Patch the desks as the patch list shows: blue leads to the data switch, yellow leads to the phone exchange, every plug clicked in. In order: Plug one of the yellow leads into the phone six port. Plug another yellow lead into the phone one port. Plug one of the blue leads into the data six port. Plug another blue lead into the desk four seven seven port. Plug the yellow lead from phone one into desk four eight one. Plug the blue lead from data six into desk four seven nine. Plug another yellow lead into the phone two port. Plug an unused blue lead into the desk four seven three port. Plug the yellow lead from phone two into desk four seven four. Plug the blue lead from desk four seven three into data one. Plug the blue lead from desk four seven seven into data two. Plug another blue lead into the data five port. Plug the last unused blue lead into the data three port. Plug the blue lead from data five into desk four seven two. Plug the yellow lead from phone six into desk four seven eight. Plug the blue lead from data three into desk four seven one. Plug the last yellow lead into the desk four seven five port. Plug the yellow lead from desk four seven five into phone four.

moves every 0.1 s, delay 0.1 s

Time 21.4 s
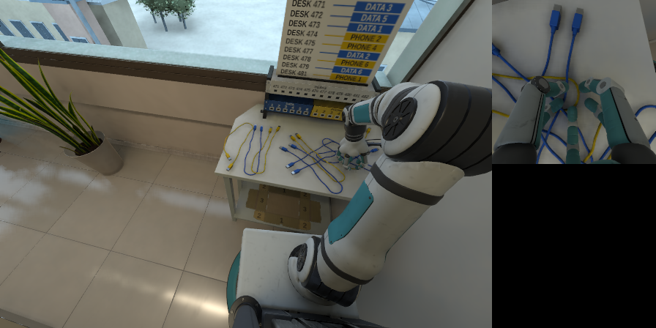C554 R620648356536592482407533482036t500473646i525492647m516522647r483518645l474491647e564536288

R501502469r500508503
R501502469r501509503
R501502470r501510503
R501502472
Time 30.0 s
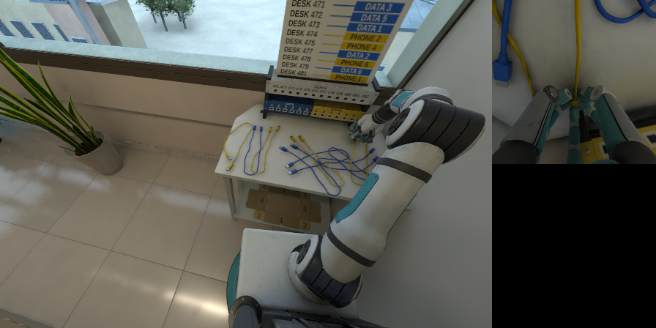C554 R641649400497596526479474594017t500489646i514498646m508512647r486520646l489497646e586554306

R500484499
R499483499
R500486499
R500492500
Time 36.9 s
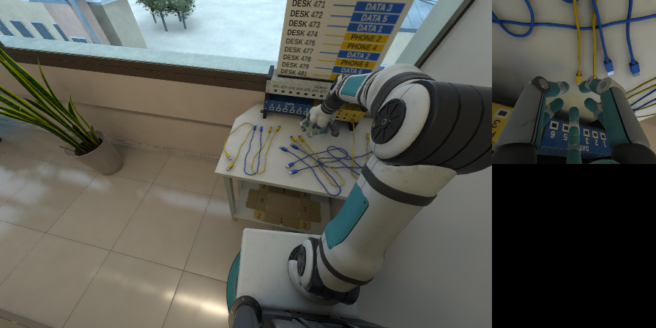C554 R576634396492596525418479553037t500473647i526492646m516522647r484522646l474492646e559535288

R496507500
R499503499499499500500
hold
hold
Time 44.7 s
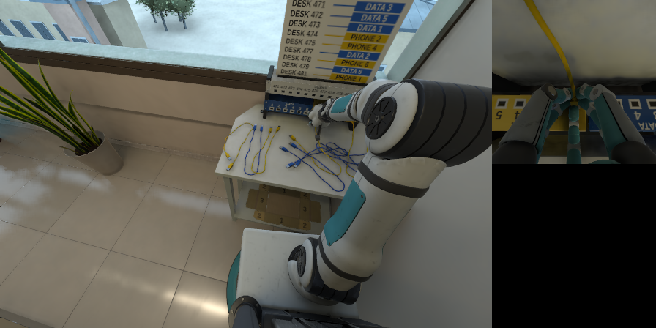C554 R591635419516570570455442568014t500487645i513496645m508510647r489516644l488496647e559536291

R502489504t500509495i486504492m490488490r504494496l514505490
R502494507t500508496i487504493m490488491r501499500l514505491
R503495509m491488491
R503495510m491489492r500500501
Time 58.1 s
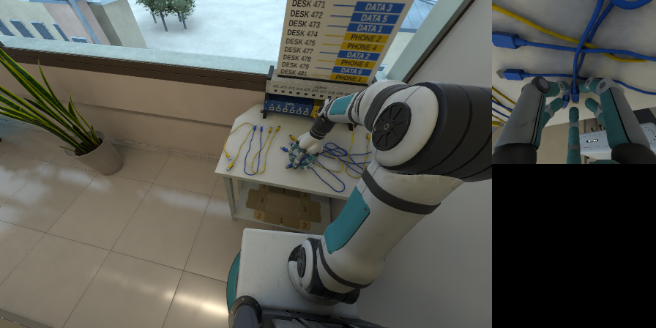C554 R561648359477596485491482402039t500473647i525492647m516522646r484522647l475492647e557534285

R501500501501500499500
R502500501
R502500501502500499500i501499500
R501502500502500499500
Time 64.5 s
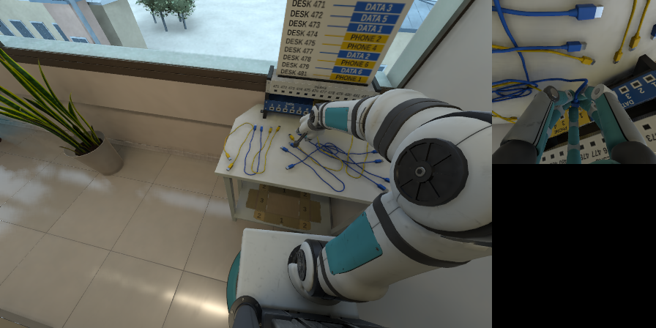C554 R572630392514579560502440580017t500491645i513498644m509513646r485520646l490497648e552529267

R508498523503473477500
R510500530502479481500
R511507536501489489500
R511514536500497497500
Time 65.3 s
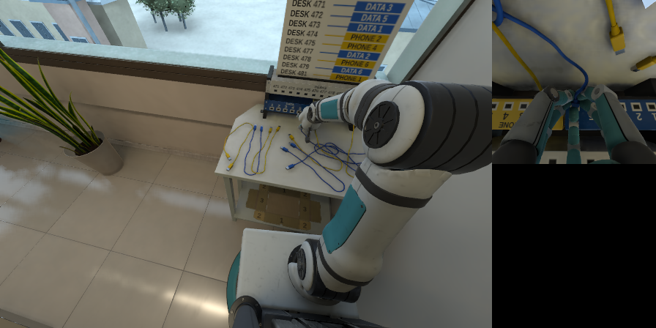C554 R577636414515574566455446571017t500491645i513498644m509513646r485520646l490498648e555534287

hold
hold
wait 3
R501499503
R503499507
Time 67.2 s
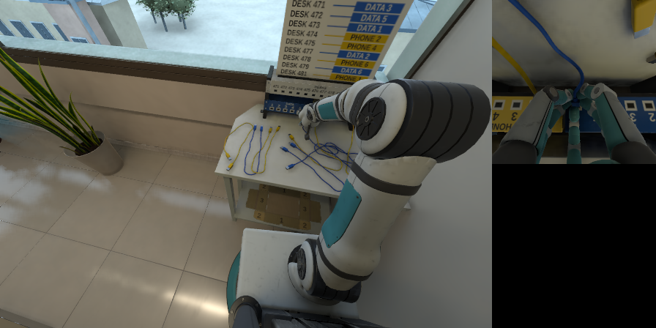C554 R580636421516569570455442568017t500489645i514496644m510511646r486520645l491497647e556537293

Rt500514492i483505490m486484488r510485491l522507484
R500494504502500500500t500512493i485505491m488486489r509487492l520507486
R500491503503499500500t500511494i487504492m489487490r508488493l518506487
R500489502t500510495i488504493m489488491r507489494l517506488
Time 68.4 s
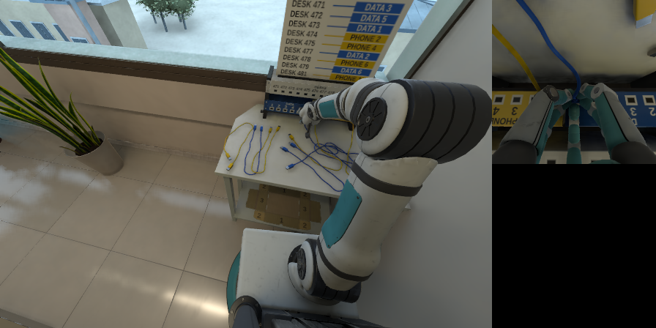C554 R580634423516568571455441567011t500489646i514496644m511511646r491512641l490497648e556537293

hold
R502495509
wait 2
R501497504t500507497i492502496m491492494r499501501l512504492
R500499500t500500499i497501499m495498497r498503503l503501496
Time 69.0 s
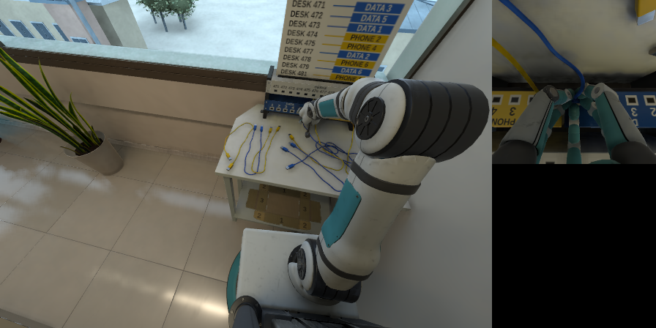C554 R580634423516568571455441567012t500489646i514496645m511511646r491512641l491497647e557537294

R499500499t500492500i504498501m500504499r497504504l493498498
R499499498t500489501i506497502m502505500r497504504l490497499
R499494492t500489502i507497502m502505500r498503503l490496500
R498488484500500499500t500495501l494498501
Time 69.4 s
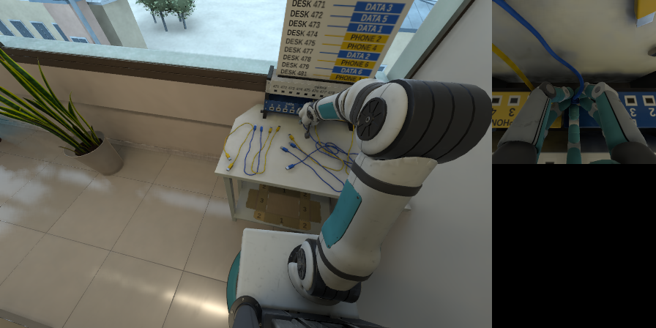C554 R580634422516567572454440566020t500483646i517495645m511514646r489516645l485495645e556536292

R495482473497497496500t500499501i502500501
R493480466494494492500t500499500i502500500m501502500r499502500l498499500
R493484467490491490500t500495500i505498500m503504501r497504500l495498501
R493490473487489490500r497504500
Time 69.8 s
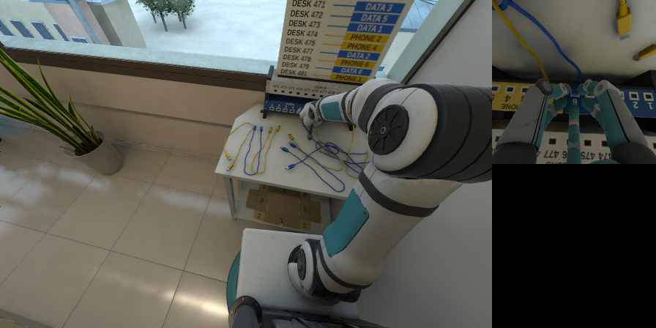C554 R578628412517569570448446566028t500478647i521493647m513518646r487518647l479493646e554532281

R492493476485488491500t500497500m502503500
R490497477483485492500l498500500
R488501477481480493500
R485505478480476496500
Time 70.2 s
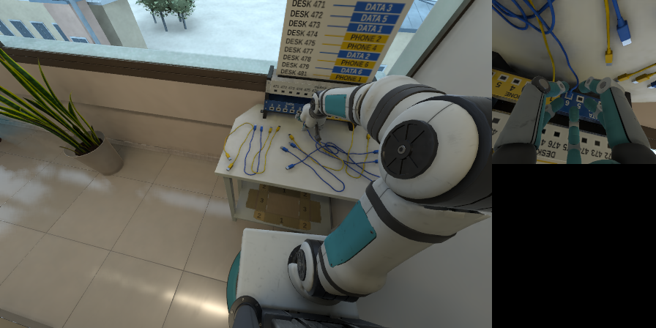C554 R573625400515582555427471562037t500473647i526491647m516521646r485521647l475492647e553530274

R483509478479474499500
R483514481480473502500
R485517484482474506500
R488518487486478507500
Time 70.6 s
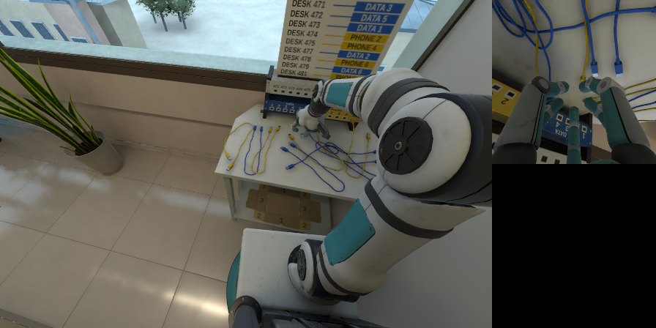C554 R566629391501594535409486540037t500473647i526491647m516522646r484522647l474492647e553531277

R493514492491485506500
R497510496494492504500
R500506497497496502500
R501502498499499501500
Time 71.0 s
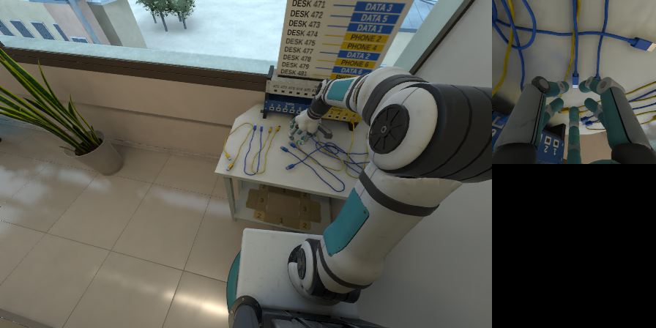C554 R562636387486597518404483520037t500473647i526491647m516522646r484522647l474492647e555533284

hold
R501499500500500500500
hold
hold
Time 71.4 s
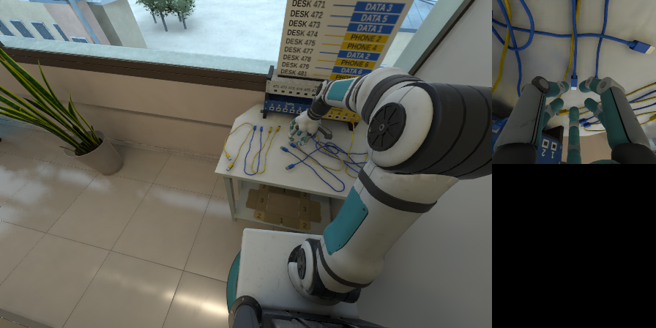C554 R562637387485597517403482519037t500473647i526491647m516522646r484522647l474492647e555534285

hold
R500508498501501501500t500498500i502500500m501502500r498502500l498499500
R500516498503502502500t500494500i505498500m503505500r496505500l495498500
R501519498503503503500t500491500i508497500m505507500r495507500l492497500
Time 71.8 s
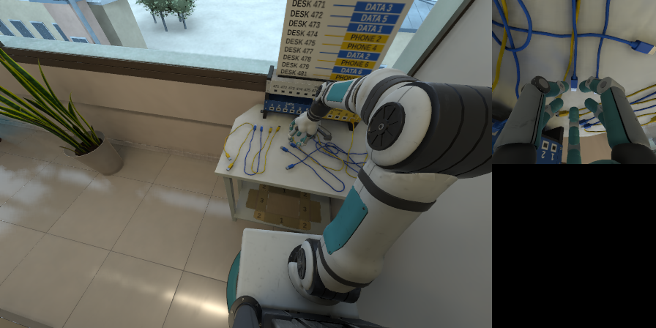C554 R562639387484597518404481519040t500472647i527491647m516523646r484522647l473492647e556534285

R501517497
R501514498501501501500i504499500
R501511499t500499500
R501507499
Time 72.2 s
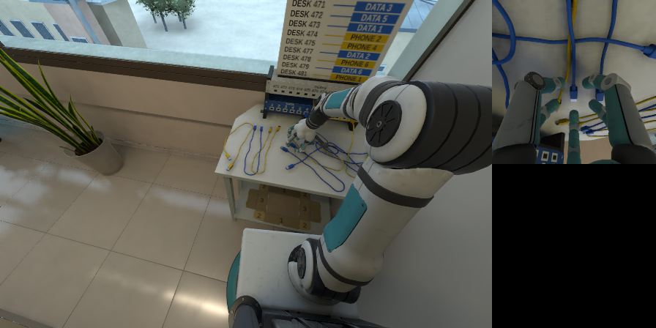C554 R562646387482596521405478521055t500464647i534489647m520529646r479528647l466489647e556534287

R500504499t500502500i498501500m499499500r501498500l502501500
R500502499t500506500i495502500m498496500r503496500l505502500
Rr503496500l505502500
R500501499499500499500t500505500i495502500m497496500r503496500l505502500
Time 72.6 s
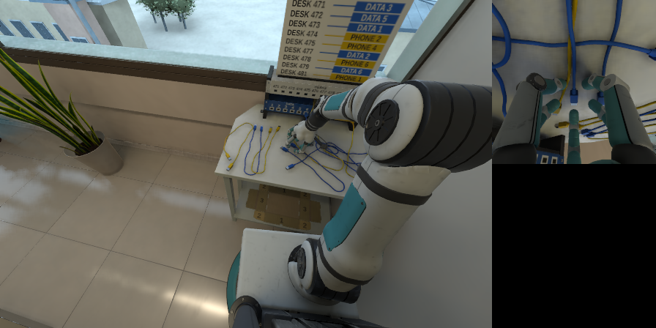C554 R562648387483596521405478521048t500469647i530490647m519526646r481526647l470490647e557535288

Rt500504500i495501500m497496500r503496500l505501500
R501501499t500501500i499500500m500499500r501499500l502500500
R501501499499500500500t500505498i493502497m496495497r504494497l507502497
R500503499498500499500t500509496i488504494m493490495r508489494l513504494
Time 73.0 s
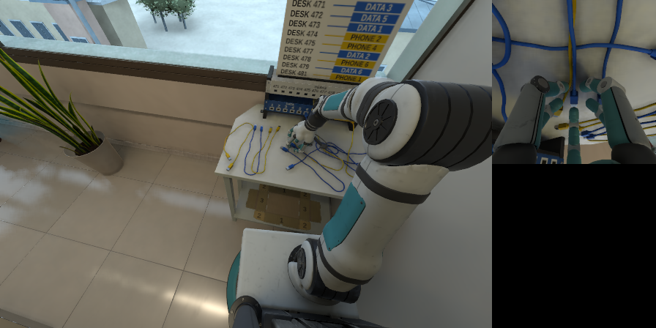C554 R562649387484597520405480522040t500473646i527491646m517523646r483523647l474491647e556535289

R500505499498500498500t500509496i487504494m492489495r508489494l513504494
Rt500503499i494502498m496495498r504495498l506502498
Rt500493503i508497504m504506504r495507504l491497504
Rt500496503m504506505l493498505
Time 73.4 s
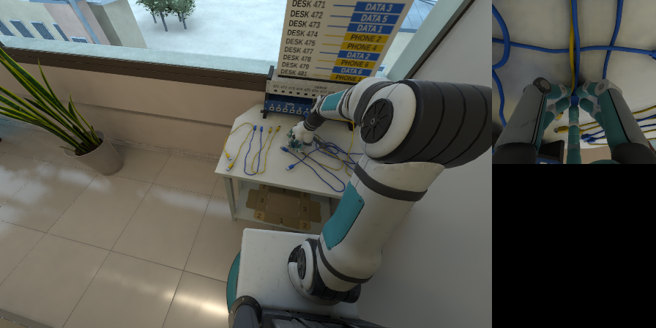C554 R562650387486597518404482522022t500479644i518494643m510514642r489515642l485495642e556536290

Rt500500502m501502503l498499503
Rm499498501l502501501
Rt500501502m498496500l504501501
Rt500502502m498496501l504501501
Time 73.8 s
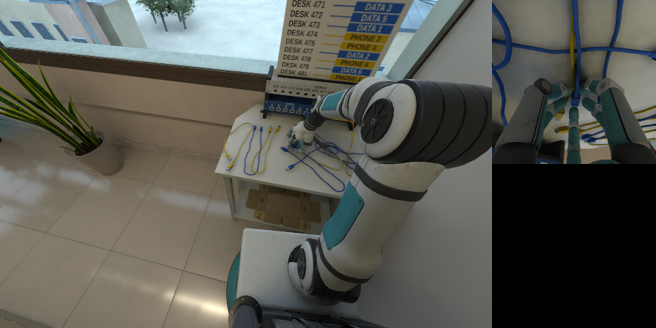C554 R562650387486597518404482522031t500479645i523493645m513518646r484522646l480493646e556536290

Rt500502501m497496500l504502500
Rt500503501m497496500l506502500
Rt500503501m496495500l506502500
Rt500503501m499500500l506502500
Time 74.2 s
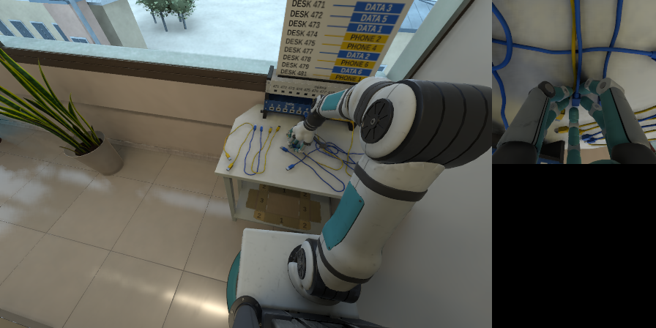C554 R562650387486597518404482522025t500483646i523493645m511514647r484522646l485495647e556536290

Rt500504501l507502499
Rt500505500m500500498l507502498
Rt500505500l508503501
Rt500501499i501499501m498497498l507502501
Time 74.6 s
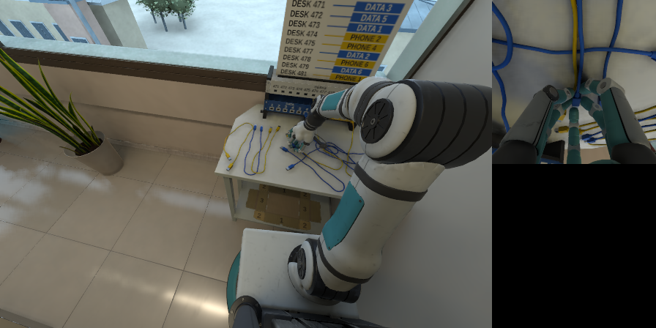C554 R562649387486597518404482522024t500488647i524493645m511516647r484523646l491497649e556536290

Rt500507496i492501498m492489495r506492497l511503492
R499504499t500513492i484504493m486482489r511485492l519506484
Rt500517490i479506489m483478484r513482489l524507479
R500502499
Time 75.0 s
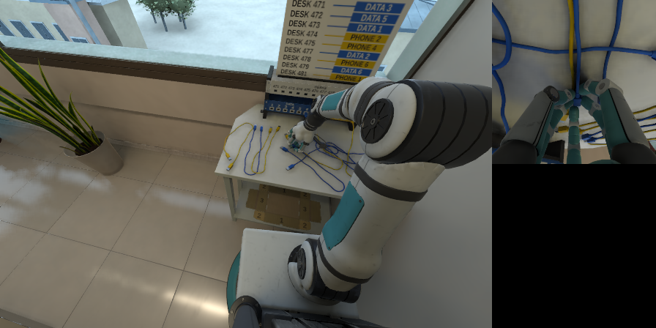C554 R562650387486597518404482522017t500490646i521494645m512514648r487518644l493498647e556536290

R500501499r510486491l523507482
R500498499
R500495499
R500491499
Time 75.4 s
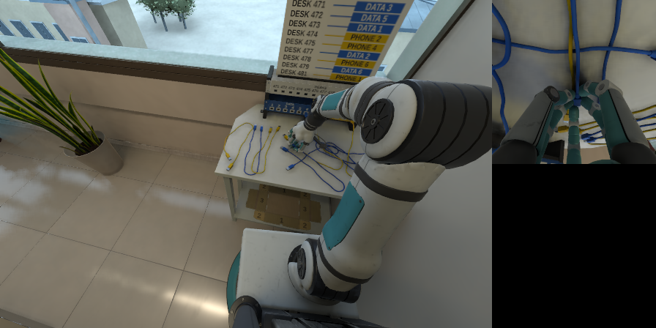C554 R562649387485597517404482522017t500490646i521495645m512514647r487518644l493499647e556535290

R500487499
R501484499
R501483499
R501487499
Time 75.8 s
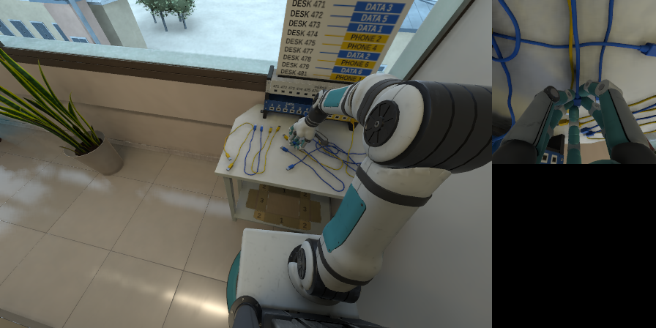C554 R562643387486597518404482522017t500490646i521495645m512514647r487518644l493499647e556534287

R500493499
hold
hold
hold
R494501491500489500500
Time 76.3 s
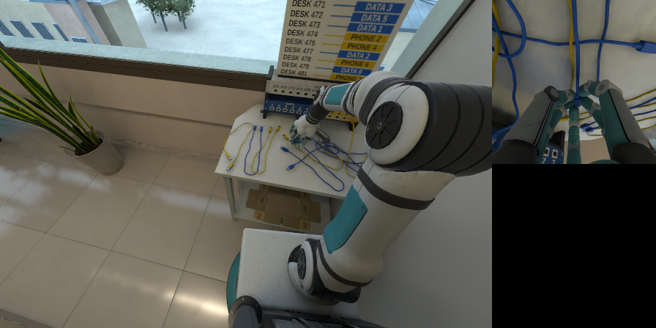C554 R562641387486597517404482522017t500490646i521495645m512514647r487518644l493499647e556534286

R488502484500478500500
R485503481500474500500
R485503480500474500500
R485503480500474500500
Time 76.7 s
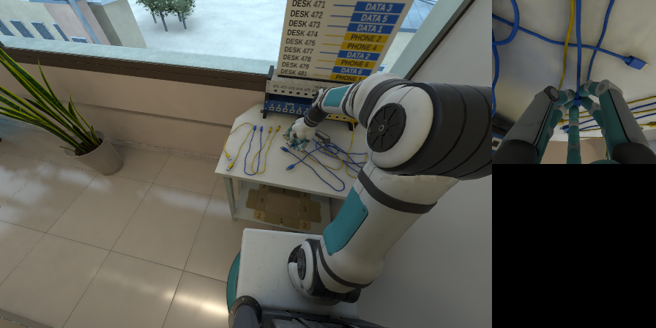C554 R556643380481597512402482492017t500490646i521495645m512514647r487518644l493499647e555533284

R485503480499474500500
R485503481500474500500
R486503482500476501500
R491506488500485501500
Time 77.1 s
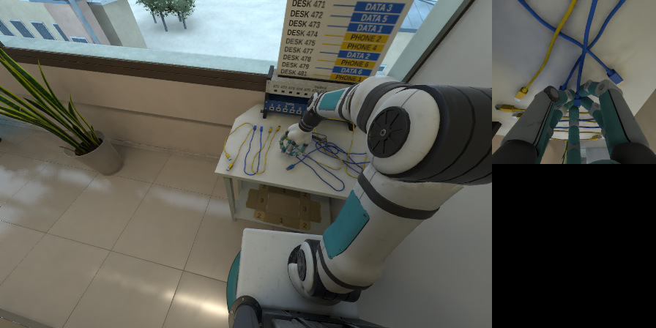C554 R549644372478598504412482456017t500490646i521495645m512514648r487518644l493499647e553532281

R497511495
R500510499500499500500
R501506500l522506483
Rt500507495i488502494m488486489r507490495l514503489
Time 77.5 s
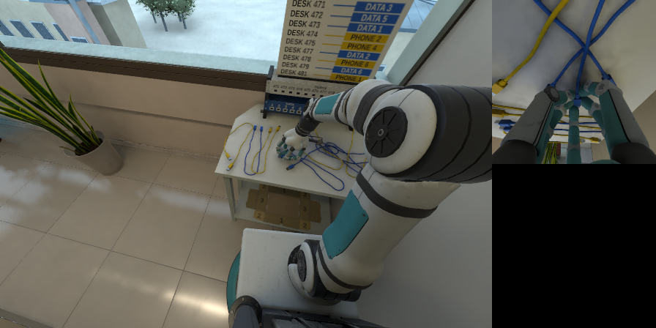C554 R548648370478597502417482448017t500490646i521495645m512514647r487518644l493499647e553533283

R501500499t500494499i497499499m497498496r502498499l496497496
Rt500488500i504497502m504507499r498504502l484494499
Rt500485501i506497502m505509500r497505502l482494500
Rt500488501m505509501r497505502l484495501
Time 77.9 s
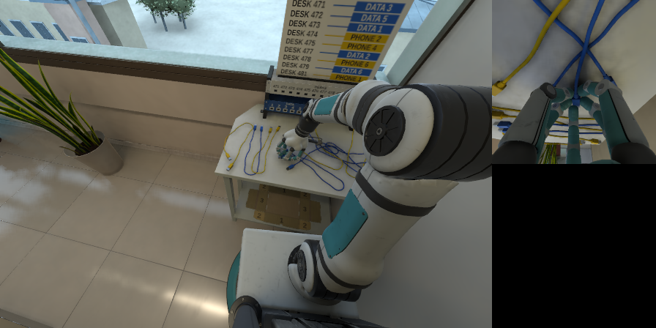C554 R548649370478597502417482448021t500484645i520494645m511514646r487517644l488496645e553533284

Rt500494501i503499501m502504501l493498501
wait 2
Rt500501500l501500500
R501498499
R501494499
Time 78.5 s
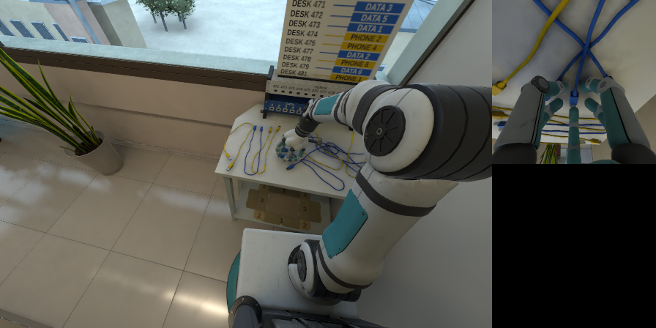C554 R548649370478597502417482448038t500473647i526492647m516522647r484522646l474492646e553533283

R501488499
R500481499
R500477499
R500479499
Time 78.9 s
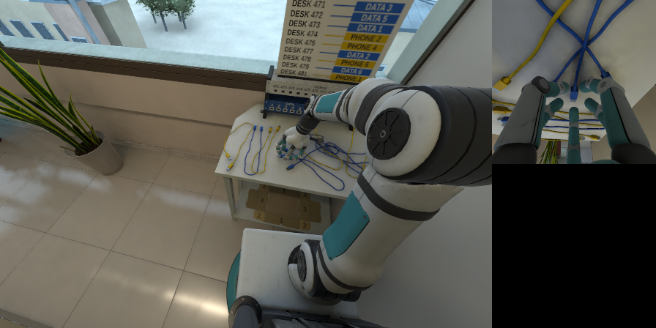C554 R548644370478597502417482448038t500473646i526492647m516522647r484522646l474492646e553532281

R501483499
R501489499
R501495499
hold
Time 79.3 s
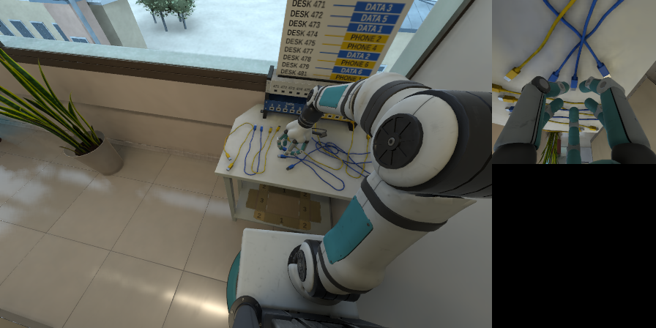C554 R548637370478597502417482448038t500473646i526492647m516522647r484522646l474492646e553531278

hold
hold
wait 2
R500509499500503500500
R500518498500506500500
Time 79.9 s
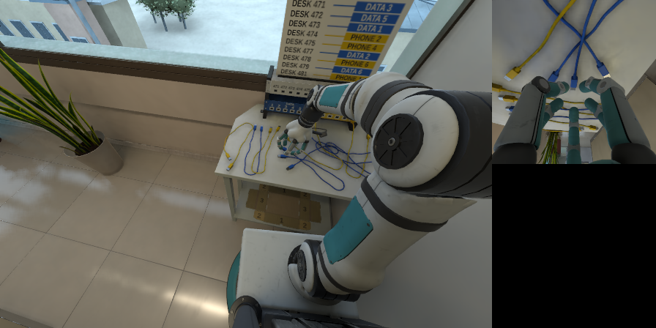C554 R548637370478597502416482448038t500473646i526492647m516522647r484522646l474492646e553531278

R500522498500507500500
R500520498500506500500
R500517498
R501512499
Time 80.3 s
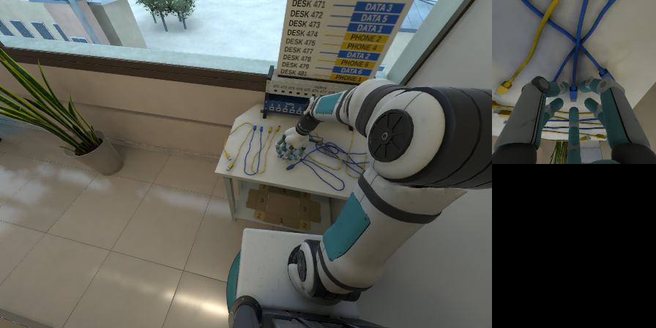C554 R548647370478597504412482456038t500473646i526492647m516522647r484522646l474492646e553532281

R501508499
R501505499
hold
Rt500501501i497500501m498496500r502498500l503501500
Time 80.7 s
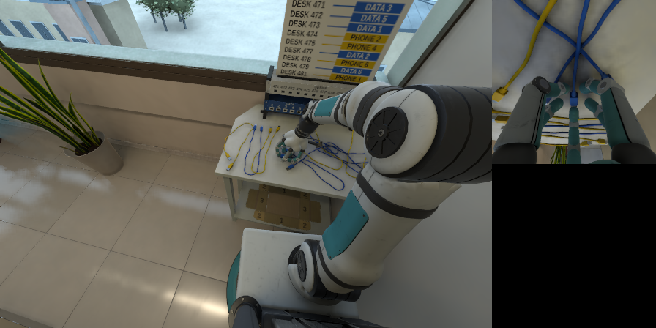C554 R548649370478598504412482456037t500475646i525493646m516522647r484522646l474492646e553533283

Rt500503501i496500501m497495500r503496500l504501500
Rl504501500
Rt500503501i496501501m496495500r500499500l504501501
Rt500503500i496501500m496495499l504502500
